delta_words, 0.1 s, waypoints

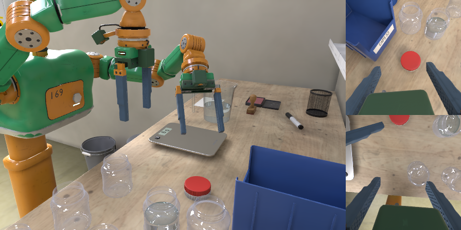R -80 205 558, 0 100 0, -44 0 -90, 80. L 73 259 576, 9 77 -63, -99 1 -13, 80. Camera 399, 0 37 93, 100 -1 0

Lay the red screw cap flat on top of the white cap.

done
